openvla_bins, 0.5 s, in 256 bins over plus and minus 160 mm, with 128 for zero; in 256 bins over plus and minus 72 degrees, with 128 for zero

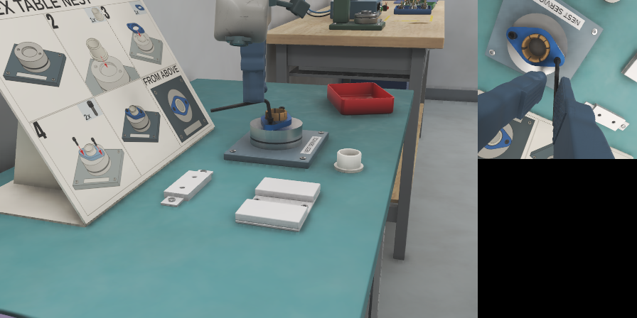R 24 -103 826, 2 94 35, -13 35 -93, 15. Camera 297, -2 -94 -35

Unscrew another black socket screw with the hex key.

128 143 134 128 111 121 0
